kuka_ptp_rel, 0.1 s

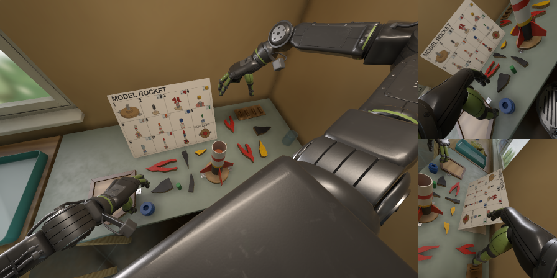R joints -21 102 10 99 130 -50 -54, 423 -401 273, 0 0 -100, 62 78 0, 96, tips 15 -12 123, 24 106 124, 6 106 125, -10 40 66, -22 39 60. L joints 51 53 -86 137 29 -60 45, 316 84 132, 0 0 -100, -70 72 0, 67, tips 15 -5 125, 24 -88 126, 7 -88 126, -10 -40 66, -22 -39 60. Torso joints 478. Base. Camera 81 -41 674, 46 -31 -83, -56 -83 0

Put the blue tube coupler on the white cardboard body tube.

R: PTP_REL {A1 -0.10, A2 0.03, A3 0.06, A4 -0.06, A5 0.07, A6 0.00, A7 -0.07}
L: PTP_REL {A1 -2.59, A2 0.28, A3 -0.66, A4 -1.64, A5 -3.18, A6 2.10, A7 0.37}
